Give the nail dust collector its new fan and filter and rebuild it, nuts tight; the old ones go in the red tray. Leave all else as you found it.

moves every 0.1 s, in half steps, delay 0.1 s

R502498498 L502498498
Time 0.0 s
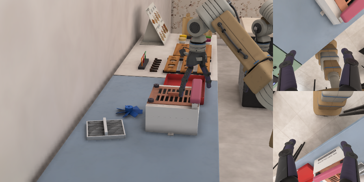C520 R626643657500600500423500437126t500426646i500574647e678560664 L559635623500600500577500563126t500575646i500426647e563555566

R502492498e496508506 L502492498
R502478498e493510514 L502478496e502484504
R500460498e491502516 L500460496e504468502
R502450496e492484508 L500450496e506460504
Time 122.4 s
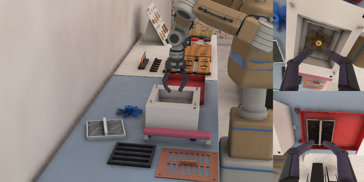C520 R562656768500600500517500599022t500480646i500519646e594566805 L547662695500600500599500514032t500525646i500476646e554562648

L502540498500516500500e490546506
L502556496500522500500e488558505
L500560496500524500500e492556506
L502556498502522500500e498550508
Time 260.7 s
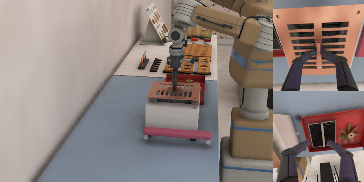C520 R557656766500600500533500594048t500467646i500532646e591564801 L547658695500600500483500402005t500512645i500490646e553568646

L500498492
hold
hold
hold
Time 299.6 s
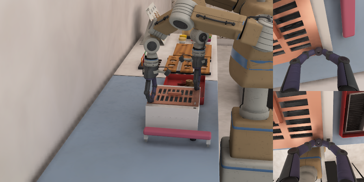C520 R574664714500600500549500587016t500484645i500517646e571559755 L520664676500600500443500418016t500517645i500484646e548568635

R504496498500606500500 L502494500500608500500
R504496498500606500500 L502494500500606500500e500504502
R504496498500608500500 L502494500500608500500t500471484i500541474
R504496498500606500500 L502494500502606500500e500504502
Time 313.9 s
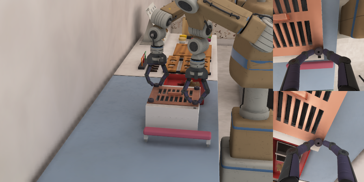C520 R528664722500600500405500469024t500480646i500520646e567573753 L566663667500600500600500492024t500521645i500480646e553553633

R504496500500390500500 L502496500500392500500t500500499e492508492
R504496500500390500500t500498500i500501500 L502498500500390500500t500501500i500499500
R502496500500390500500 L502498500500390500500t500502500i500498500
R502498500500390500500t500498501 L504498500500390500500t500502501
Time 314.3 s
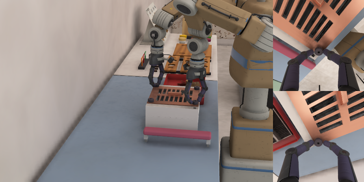C520 R528663722500600500458500409026t500478645i500521646e568569752 L566663668500600500574500567026t500521645i500478646e551555631

R504498500500390500500i500502501 L504498498500390500500t500502501e494510494
R504498500500388500500e500498492 L502498498500388502500
R502496500500390500500t500499500e498510498 L502496500500390502500
R504496500500390500500 L504498500500390500500t500501500
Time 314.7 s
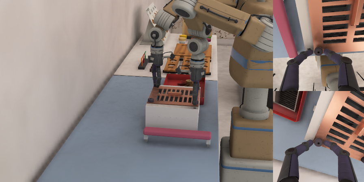C520 R528664722500600500540500408030t500477646i500523647e568567751 L566663667500600500499500600030t500523646i500477646e550557630

R504496500500390502500e500498496 L502498500500390500500
R504498500500388502500e498506496 L502498500500388500500
R502498500500388500500e498508498 L502498500500386500500
R502498500500392500500e498508494 L502498500500390500500
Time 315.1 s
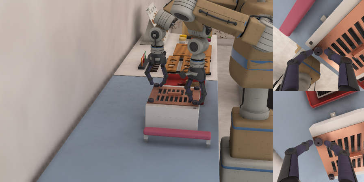C520 R528663722500600500595500469031t500476646i500523647e568567751 L566663668500600500425500566031t500524646i500477646e549560629

R504498500500390500500 L502498500500392500500
R504496500500390500500e500500498 L504496498500390500500
R504496500500388500500e498508498 L504496498500388500500
R502498500500392500500e498508496 L502498500500390500500
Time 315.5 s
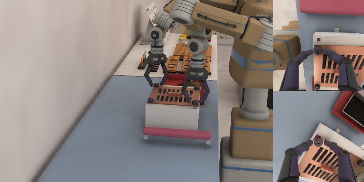C520 R528663722500600500581500558031t500476646i500523647e568567751 L566663667500600500402500479031t500524646i500477646e547563627

R502498500500390500500e500502498 L502498500500390500500
R504498500500390500500e500502500 L502498500500390500500
R504496500500390500500e500500498 L502498500500390500500
R502496500500388500500e500500498 L502498500500388500500
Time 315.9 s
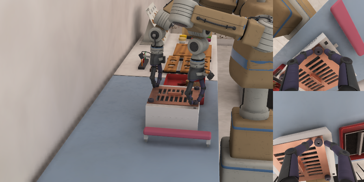C520 R528664722500600500522500598031t500476646i500523647e568567750 L566663668500600500442500419031t500524646i500477646e547566627

R502498500500390500500e498506494 L502498500500390500500
R502498498500390500500t500505500i500495500 L502498500500390500500t500495500i500504500
R504498498498390500500 L504498500500390500500e496510496
R504496500500396500500i500495500 L502498498500398500500t500495500
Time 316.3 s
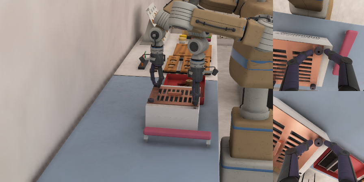C520 R528664722500600500442500581027t500478646i500522647e569565749 L566663668500600500522500402027t500522646i500478646e546568626

R504496500500436500500t500502500i500498500 L502498500500436500500t500495500i500504500
R502496500t500511496i500483493 Lt500501500i500504500
Rt500524488i500464480 Lt500492497i500510497
Rt500534480i500453467 Lt500476488i500532483
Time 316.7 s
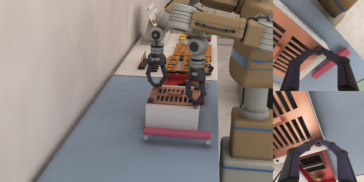C520 R528663722500600500415500553019t500482646i500518646e569563748 L566663667500600500557500418022t500520646i500482646e546569626

Rt500531482i500456470 Lt500463478i500546467
Rt500531482i500456471 L504496500
Rt500530483i500457472 Lt500466480i500544469
Lt500468481i500544470
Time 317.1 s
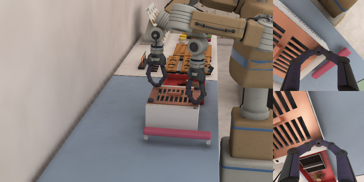C520 R528664722500600500415500553016t500484645i500516645e569563748 L566664667500600500557500418016t500517645i500484645e546569626

Lt500468482i500543471
Lt500469482i500542472
Lt500469483
hold
R504494500500524500500 L502496500500524500500
R504494500500568500500 L502496500500568500500i500541473
R504494502500600500500 L502496500500600500500e504486502
R504494500500610500500 L502496500500610500500
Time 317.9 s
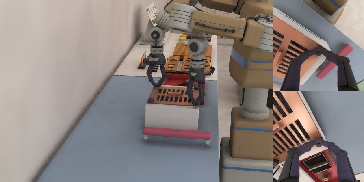C520 R528664722500600500446500584016t500484645i500517645e569565750 L566664667500600500517500401016t500517645i500484645e546568626

R504494500500612500500 L502494500500612500500
R504494500500610500500 L504496500500610500500
R504494500500612500500 L504496500500614500500e504486504
R504494500500610500500 L504496500500612500500
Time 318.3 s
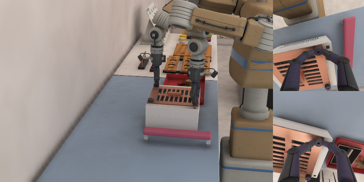C520 R528664722500600500517500599016t500484645i500517645e568570753 L566664668500600500446500416016t500517645i500484645e547565627

R504496500502612500500 L502496500500610500500t500470484i500541474
R504494500502612500500i500458473 L502496500500612500500
R504494500500612500500e498512498 L502496500500612502500e506484504
R504496500500610500500e498502498 L502496498500610502500
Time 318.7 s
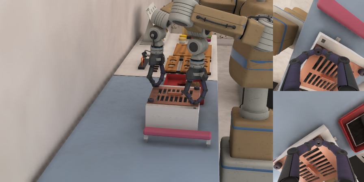C520 R528664722500600500585500553016t500484645i500516645e567575754 L566664668500600500401500484016t500516645i500484645e548563628

R504494500500608500500e500496494 L502496498500610500500
R504494498500610500500 L502496498500612500500t500471484
R504494498500614500500e500500494 L502496498500612500500i500540475
R504494498500612500500 L502496498500612500500
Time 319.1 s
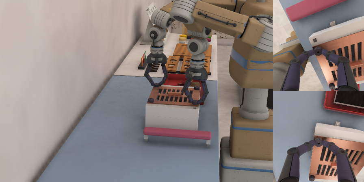C520 R528664722500600500596500473016t500484645i500516645e567574754 L566664668500600500422500563016t500516645i500484645e549560629

R504494498502610500500e498500494 L502496498500610500500t500472485
R504494498500610500500t500529484e500496494 L502496498500610500500
R502494498500610500500e500498492 L502496498502612500500
R502494498500610500500e498500496 L500496500502610500500
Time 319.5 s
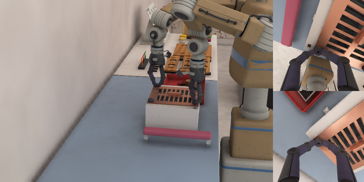C520 R528664722500600500545500411016t500483645i500516646e567574754 L566664668500600500494500600016t500517645i500484645e550558630

R502494498500612500500e498500498 L500496500500610500500
R502496500500614500500e500502494 L502496500500612500500
R502494500500610500500e500500496 L502496500502612500500
R502494500500610500500e500502496 L500496500502612500500
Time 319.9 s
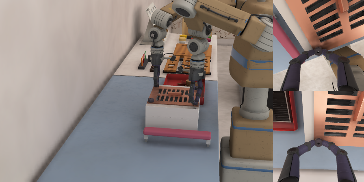C520 R528664722500600500463500407016t500483645i500516645e567574754 L566664667500600500570500571016t500516645i500483645e551555632

R502494500500612500500e500500496 L500496500500610500500
R502494500500612500500e500502496 L502496500500610502500e510484508
R502494500500598500500t500516494i500477490 L502496500500598500500t500485494i500522490
R502496500500578500500t500500499i500499500e498506498 L500496500500578500500t500501500i500501500
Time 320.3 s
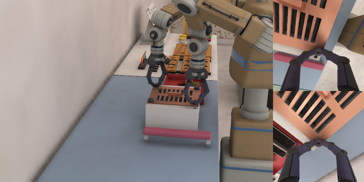C520 R528664722500600500407500464016t500483645i500516646e567575754 L566664667500600500600500497016t500517645i500484645e553552634

Rt500498500i500502500 L502496500500536500500t500502500i500498500
R504496500502488500500t500496500i500504500 L502496500500486500500t500503500i500496500
R504496500500442500500 L502496500500440500500
R504496500500410500500 L502498500500410500500t500502500
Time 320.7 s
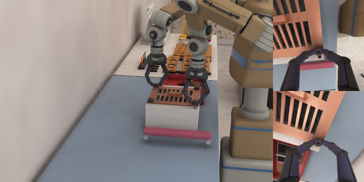C520 R528664722500600500403500476023t500480645i500519646e567574753 L566664668500600500599500485023t500520646i500481646e553552633

R504498500500394500500i500502500 L504498500500394500500e492510492
R504498498500392500500t500499500i500502500 L504498498500390500500
R504496500500392500500t500498500i500502500 L502498498500390500500t500501500i500498500
R504496500500388500500t500498501i500502501e504474490 L502498500500388502500t500502500i500498501
